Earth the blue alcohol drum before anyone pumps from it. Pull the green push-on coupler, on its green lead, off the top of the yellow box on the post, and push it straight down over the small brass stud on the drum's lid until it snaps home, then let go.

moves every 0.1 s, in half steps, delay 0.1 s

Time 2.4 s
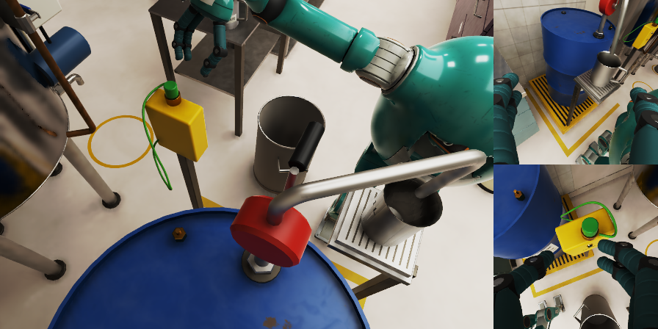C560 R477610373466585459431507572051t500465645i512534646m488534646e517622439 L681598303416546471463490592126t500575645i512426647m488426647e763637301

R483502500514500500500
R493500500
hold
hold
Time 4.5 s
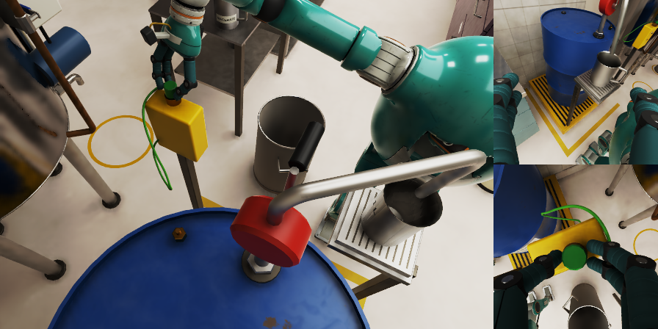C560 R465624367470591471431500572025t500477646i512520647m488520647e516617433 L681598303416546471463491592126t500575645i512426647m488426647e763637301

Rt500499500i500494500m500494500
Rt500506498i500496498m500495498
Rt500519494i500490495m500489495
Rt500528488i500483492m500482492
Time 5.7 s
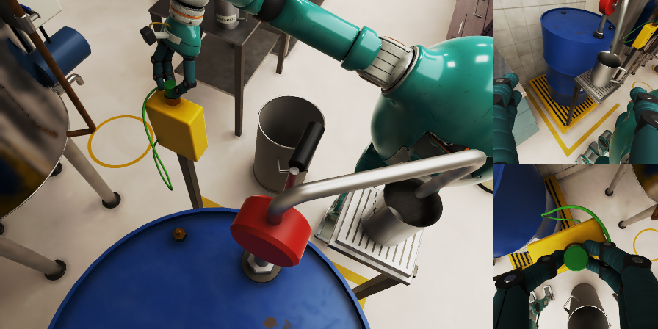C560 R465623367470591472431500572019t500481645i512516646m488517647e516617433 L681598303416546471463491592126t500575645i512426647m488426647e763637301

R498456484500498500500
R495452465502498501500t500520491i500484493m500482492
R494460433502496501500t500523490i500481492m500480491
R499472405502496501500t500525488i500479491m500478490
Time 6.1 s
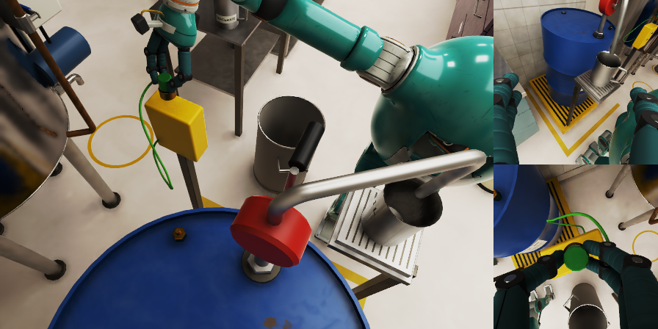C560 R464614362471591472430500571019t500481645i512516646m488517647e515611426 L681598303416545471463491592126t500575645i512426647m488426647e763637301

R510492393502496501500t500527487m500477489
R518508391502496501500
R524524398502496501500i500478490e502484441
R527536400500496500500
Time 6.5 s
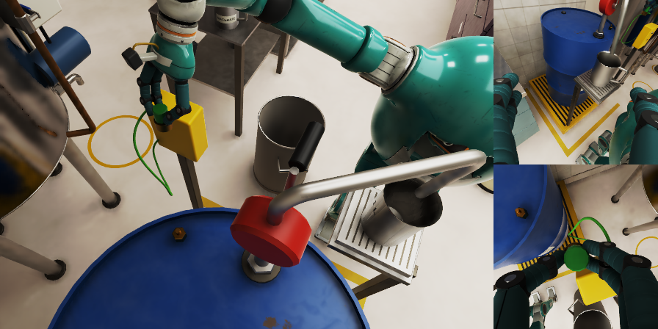C560 R467613339471592472428498569018t500481645i512516646m488517647e516601411 L681598303416546471463491592126t500575645i512426647m488426647e763637301

R528548405500496500500
R530552409
R528560415500498500500
R524564422500496500500
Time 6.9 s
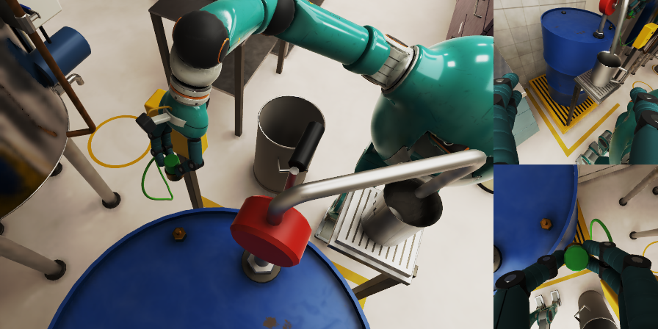C560 R473624318472592473426498568018t500481645i512516646m488517647e517600399 L681598303416546471463491592126t500575645i512426647m488426647e763637301

R518556442
R511540462
R505520482
hold
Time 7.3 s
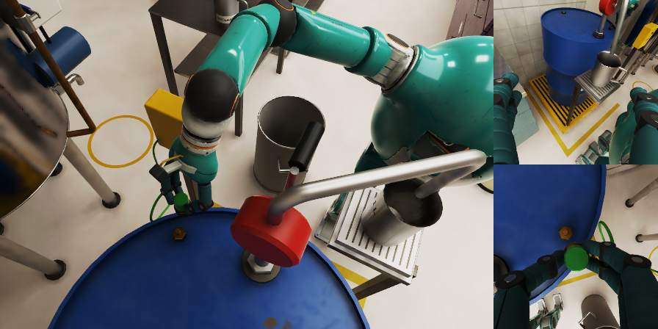C560 R476635307472592472425497566018t500481645i512516646m488517647e517601391 L680598303416546471463491592126t500575645i512426647m488426647e763637301

hold
hold
hold
R494500484502500501500
R489502466
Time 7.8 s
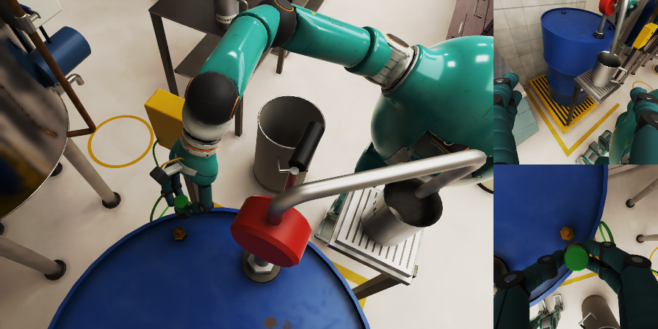C560 R476635306472592472425498566018t500481645i512516646m488517647e517601391 L681598303416546471463491592126t500575645i512426647m488426647e763637301

R488506461502500501500e510506449
R488508468
R492510480
R495508489
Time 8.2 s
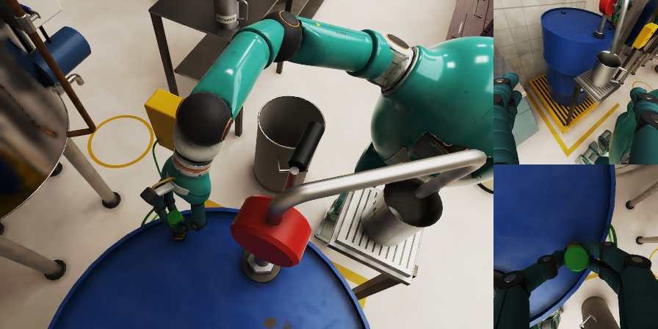C560 R473637299472592473425496566018t500481645i512516646m488517647e519602381 L680598303416546471463490592126t500575645i512426647m488426647e763637301

R498512496
R499512497
R500512500
R502514501
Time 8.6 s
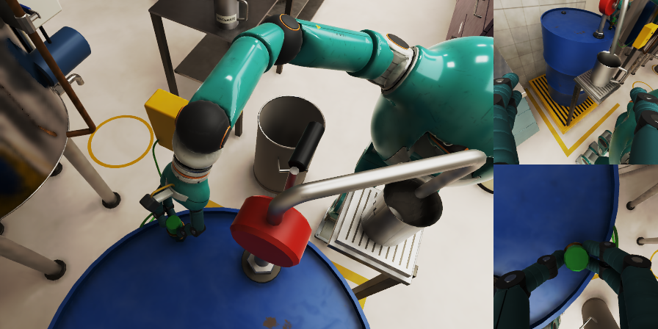C560 R473640298472592473425496566018t500481645i512516646m488517647e519603380 L681598303416546471463491592126t500575645i512426647m488426647e763637301

R502516501
R498522499
R498528499
R500532500t500525488m500476489
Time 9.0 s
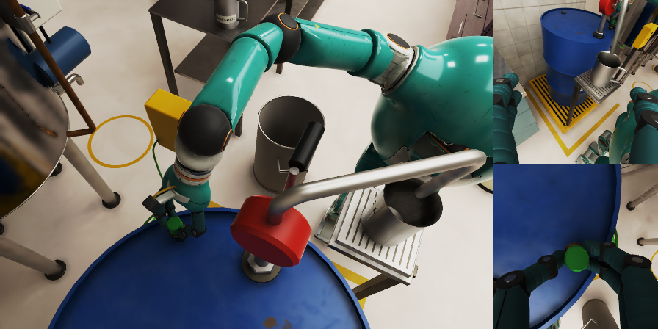C560 R473642298471592473425496566018t500482644i512516646m488517647e519604381 L681598304416545471463491592126t500575645i512426647m488426647e763637301

R498538499
R498540499t500525488m500477490
R498538499
R498534499
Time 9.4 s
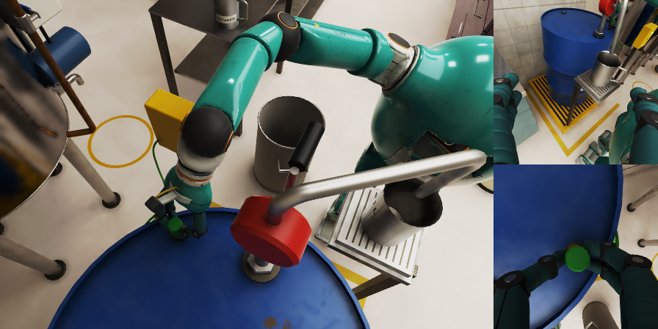C560 R473643298470591472425496567018t500482644i512517646m488518646e518604382 L681598304416545471463490592126t500575645i512426647m488426647e763637301

R498522499
R497508501
R497500501
R497494501
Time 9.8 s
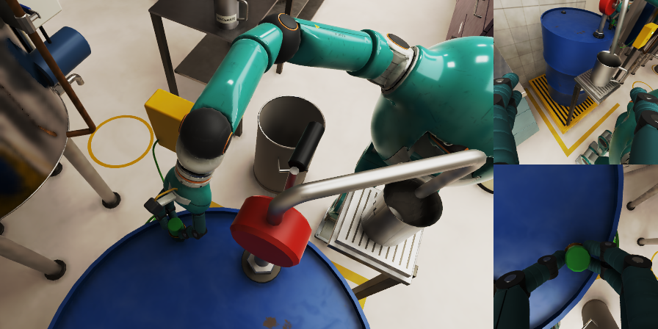C560 R473643298471592473425496566018t500482644i512517646m488518646e519604381 L681598303416546471463490592126t500575645i512426647m488426647e763637301

R500492500
R500494500
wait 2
R500498500500500500500t500520491i500483493m500483493
Rt500507498i500494498m500494498
Rt500499500i500501500m500501500
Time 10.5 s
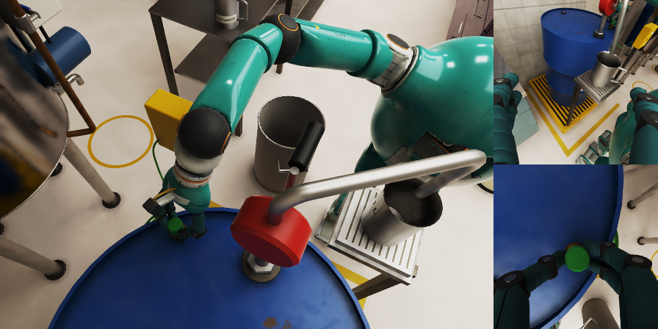C560 R473643298472592473425496566018t500482644i512517647m488517646e519603381 L681598303416545471463491592126t500575645i512426647m488426647e763636301

Rt500498500i500502500m500502500
R498498499t500497500i500503500m500503500
R500496500t500497500i500504500m500504500
R502490501t500487501i500513500m500514500
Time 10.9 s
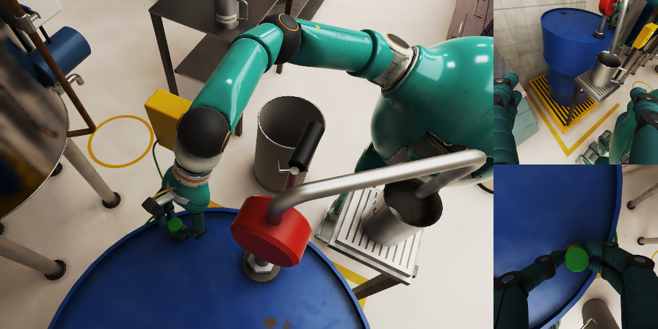C560 R473642298472592473425496566025t500478645i512519647m488520647e519603381 L681598303416545471463491592126t500575645i512426647m488426647e763637301

R499478504t500483501i500518500m500518500
R498454513m500514500e503494502
R499434523497500501500
R497432539493500503500
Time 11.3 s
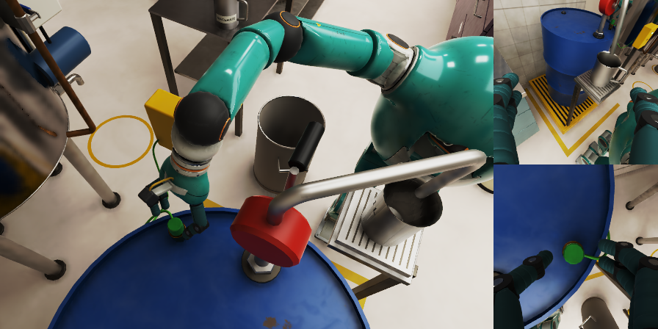C560 R473635300472592473425497566057t500463646i512536647m488536647e520602381 L681598303416545471463491592126t500575645i512426647m488426647e763637301

R496438553491500503500
R495450564491500503500
R494458569492500504500
R496470563493500503500
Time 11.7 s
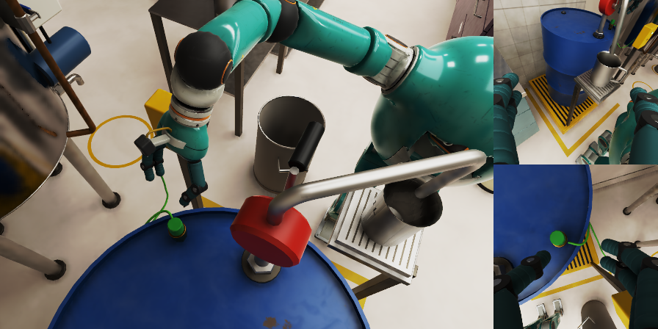C560 R472622312469589467425499566060t500461646i512538647m488538647e518599392 L681598303416546471463490592126t500575645i512426647m488426647e763637301

R496480548494500501500
R498490528
hold
hold
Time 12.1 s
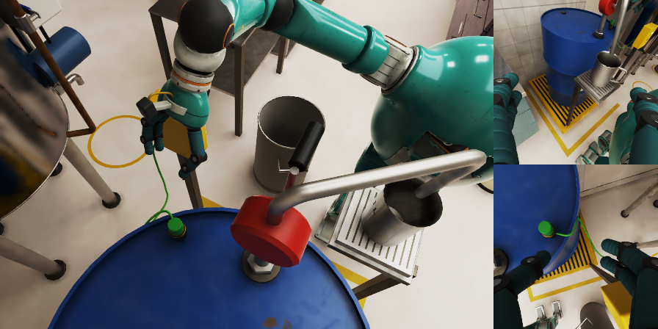C560 R471618321468588464425500566060t500461646i512538647m488538647e516601403 L681598303416545471463491592126t500575645i512426647m488426647e763637301

hold
hold
hold
hold
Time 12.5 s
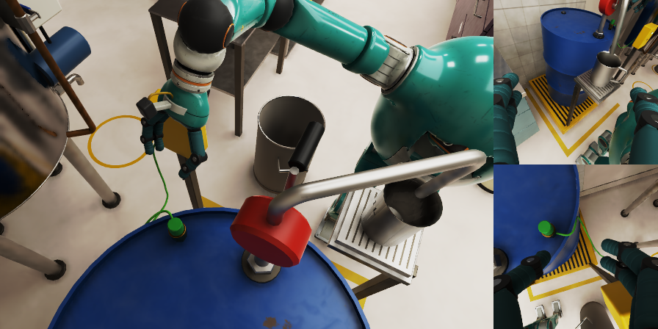C560 R471618321468588464425500566060t500461646i512538647m488538647e516601403 L681598303416546471463491592126t500575645i512426647m488426647e763637301

hold
hold
hold
hold
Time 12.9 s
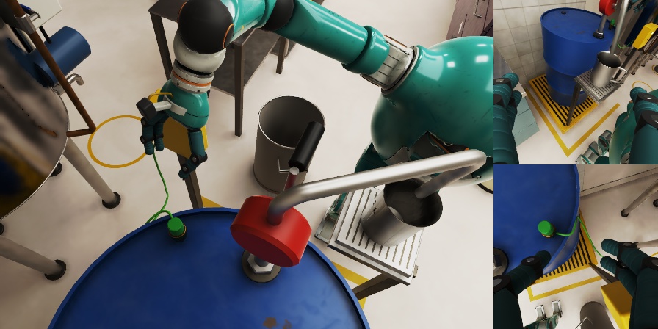C560 R471618321468588464425500567060t500461646i512538647m488538647e516601403 L681598303416546471463491592126t500575645i512426647m488426647e763637301

done
